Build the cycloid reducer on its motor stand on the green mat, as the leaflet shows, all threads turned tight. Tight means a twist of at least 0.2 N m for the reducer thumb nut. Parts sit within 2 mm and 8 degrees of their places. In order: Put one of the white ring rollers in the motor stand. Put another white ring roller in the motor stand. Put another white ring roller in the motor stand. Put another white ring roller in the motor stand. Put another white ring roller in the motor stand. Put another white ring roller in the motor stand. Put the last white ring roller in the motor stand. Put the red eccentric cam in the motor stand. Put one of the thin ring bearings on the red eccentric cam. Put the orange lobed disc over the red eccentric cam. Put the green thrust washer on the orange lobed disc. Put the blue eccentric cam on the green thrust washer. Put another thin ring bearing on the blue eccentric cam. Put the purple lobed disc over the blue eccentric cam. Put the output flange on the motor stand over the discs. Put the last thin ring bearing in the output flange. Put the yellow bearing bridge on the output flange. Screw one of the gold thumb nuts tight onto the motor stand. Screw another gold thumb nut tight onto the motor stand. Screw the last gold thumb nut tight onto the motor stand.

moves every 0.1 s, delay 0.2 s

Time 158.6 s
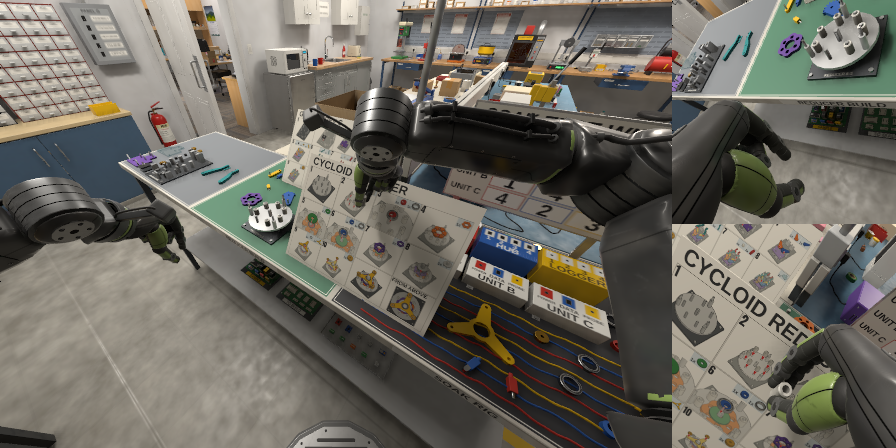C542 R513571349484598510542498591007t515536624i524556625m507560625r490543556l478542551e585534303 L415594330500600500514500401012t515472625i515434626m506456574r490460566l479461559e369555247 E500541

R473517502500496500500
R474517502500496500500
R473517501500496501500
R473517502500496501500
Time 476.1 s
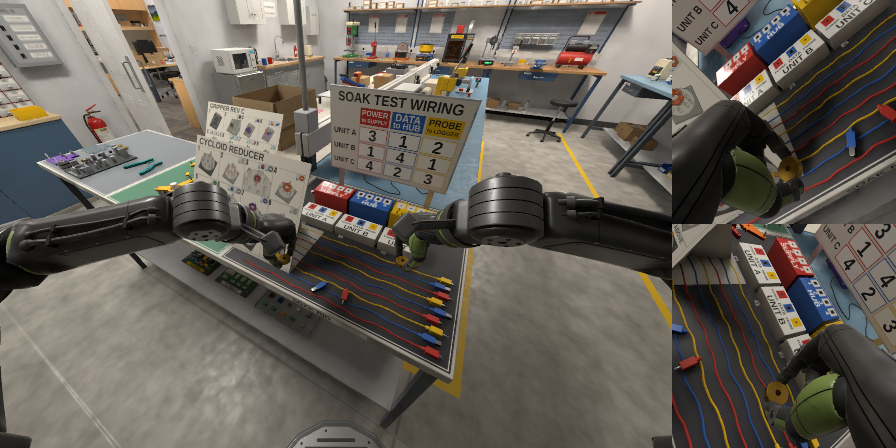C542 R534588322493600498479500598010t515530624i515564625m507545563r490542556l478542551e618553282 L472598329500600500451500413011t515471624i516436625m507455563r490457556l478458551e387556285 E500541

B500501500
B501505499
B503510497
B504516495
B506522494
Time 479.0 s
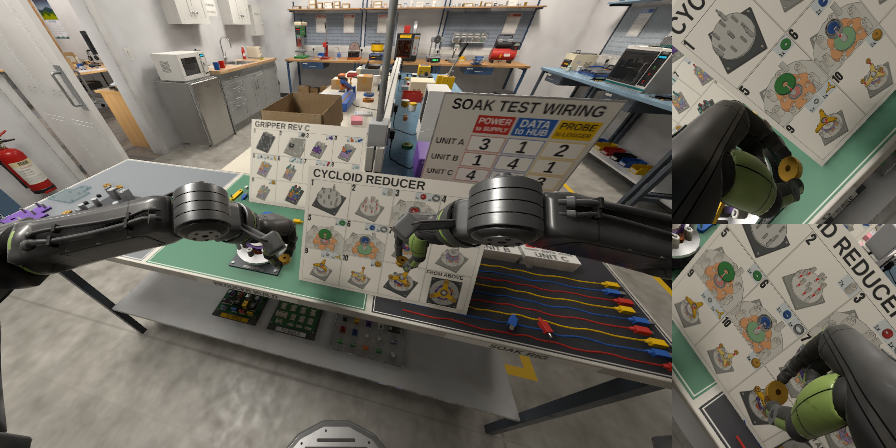C542 R535588322494600498479500598010t515530624i515565626m507545563r490543556l478542551e618553282 L472598329500600500451500413011t515471624i516436625m507455563r490457556l478458551e387556285 E500541

Lt502488497 B513548487
B512545488
B511542489
B510536490
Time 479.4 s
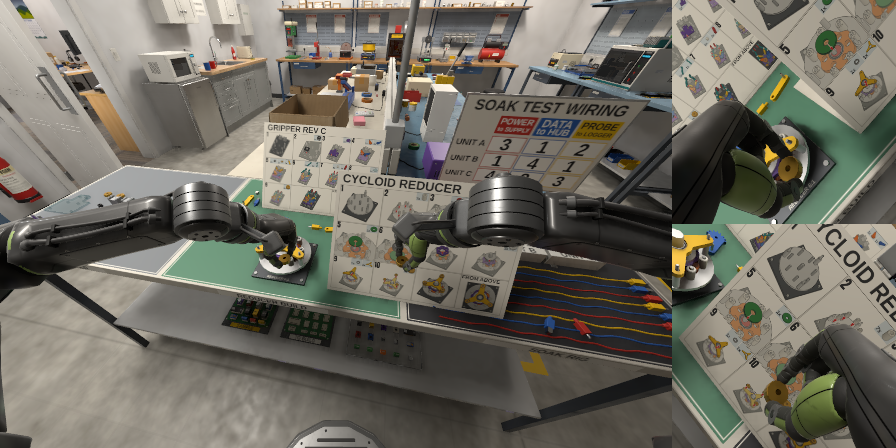C542 R535588322494600498479500598010t515530624i515565626m507545563r490543556l478542551e618553282 L472598329500600500451500413011t515471624i516436625m507455563r490457556l478458551e387556285 E500541

B509531491
B507527493
B505522494
B504516495
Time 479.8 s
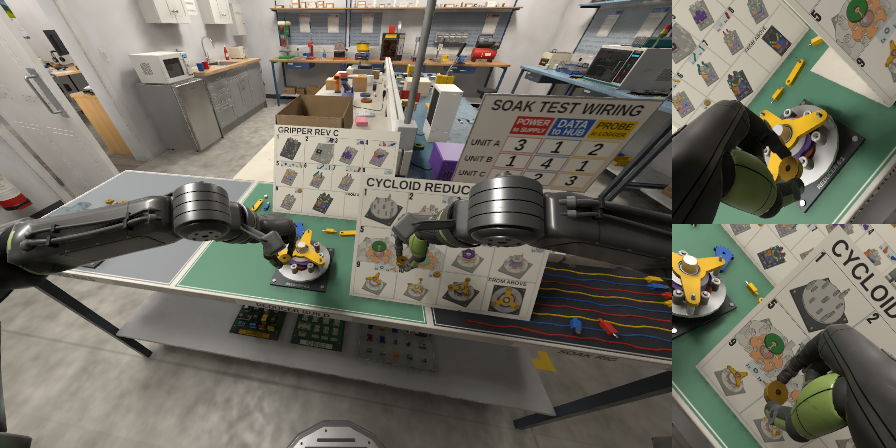C542 R535588322494600498479500598010t515530624i515565626m507545563r490543556l478542551e619553282 L472598329500600500451500413011t516471624i516436625m507455563r490457556l478458551e388556285 E500541

B503511497
hold
hold
hold
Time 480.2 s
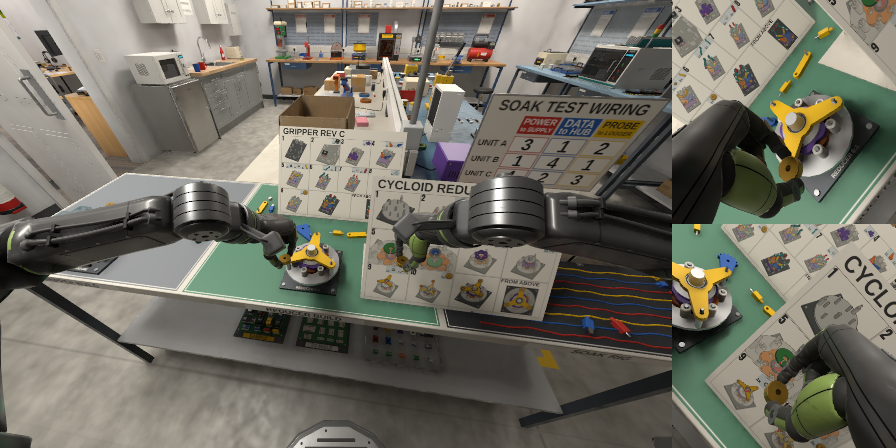C542 R535588321494600498479500598010t515530624i515565626m507545563r490543556l478542551e618553282 L472598329500600500451500413011t516471624i516436625m507455563r490457556l478458551e388556285 E500541

hold
hold
hold
R492500502500496500500 L488499503
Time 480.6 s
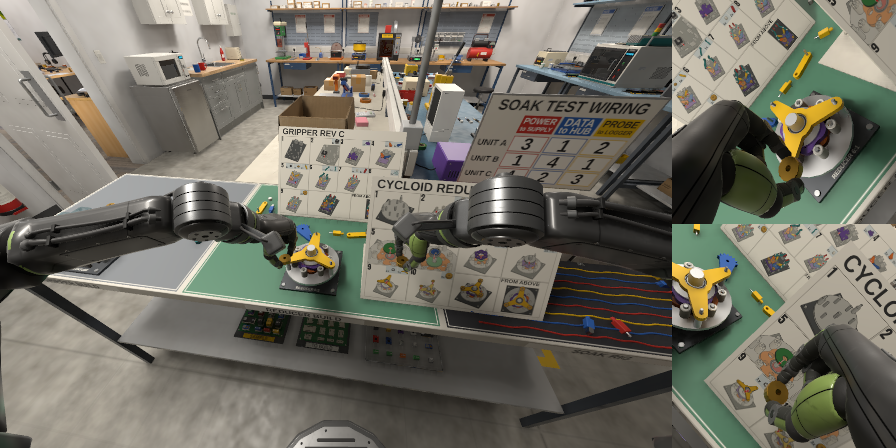C542 R534588322493600498479500598010t515530624i515565626m507545563r490543556l478542551e617553283 L472598329500600500451500413011t516471624i516436625m507455563r490457556l478458551e386556285 E500541

R485502504500492500500 L476499507
R479504506500489500500 L464500511
R475504508500487500500 L457501513
R473505508500486500500 L453502514
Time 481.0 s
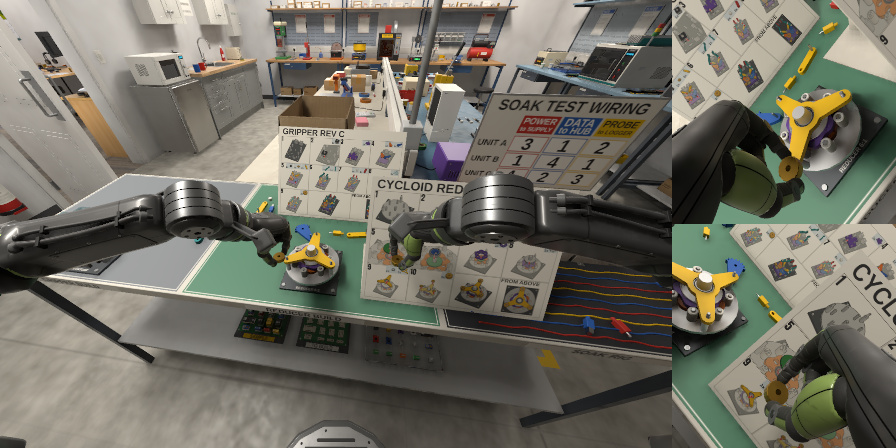C542 R531589323494600498473501596010t515530624i515565626m507545563r490543556l478542551e616553285 L467598331500600500452500413011t516471624i516436625m507455563r490457556l478458551e383557281 E500541

R473505508501486500500 L453503514
R473505508501486501500 L454505514
R474504508500486501500 L455505514
R475504509500486501500 L457505513
